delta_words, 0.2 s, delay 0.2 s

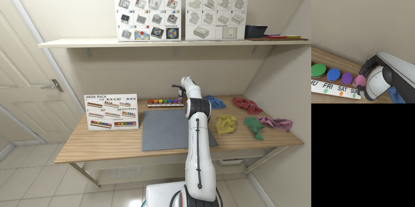R 265 651 893, 0 100 0, 24 0 97, 37, tips 19 35 176, 33 93 178, 9 93 178, -15 61 79, -31 60 72. Base. Camera 736, 0 63 78, 100 0 0

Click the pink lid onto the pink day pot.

R left 1 down 4 away 2 close 15t500507499i499497499m500497499r500501500l501500500 B500500500
